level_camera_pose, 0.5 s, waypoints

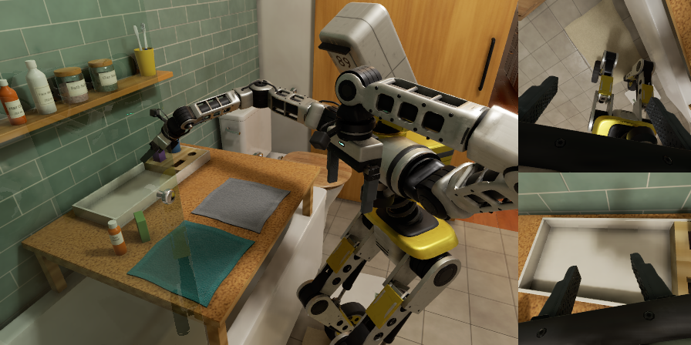R -413 523 1099, -74 67 12, 16 0 99, 63. L 161 374 582, 0 100 0, -35 0 94, 110. Base. Camera 689, -2 49 87, 100 4 0
R397631525426567512516500599063 L540594395500600500465500594110 B500500500

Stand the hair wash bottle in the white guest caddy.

R398633478430570485479499598067
